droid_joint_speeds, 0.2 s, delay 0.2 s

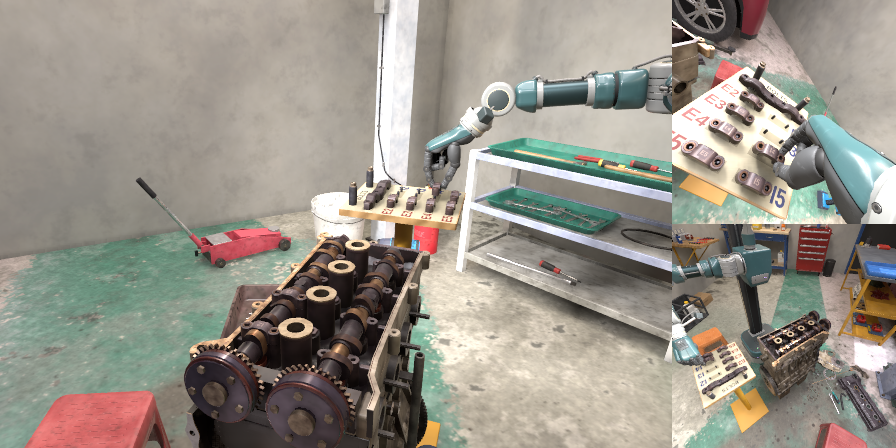R joints 88 99 -95 99 91 -45 0, 453 -503 787, 2 4 -100, 100 0 2, 3, tips 14 34 124, 16 59 125, 7 45 63, -10 42 56, -22 41 51. Torso joints 521. Base. Camera 340 568 1102, 30 -88 -37, -95 -32 1

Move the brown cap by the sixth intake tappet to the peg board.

[-0.04, -0.01, -0.04, -0.01, 0.00, 0.08, 0.00, 1.00, 0.000, 0.000, 0.000, 0.000, 0.000, 0.000, 0.000, 0.000, 0.000, 0.000, 0.000, 0.000, 0.000, 0.000, 0.000, 0.000, 0.000, 0.000, 0.00]
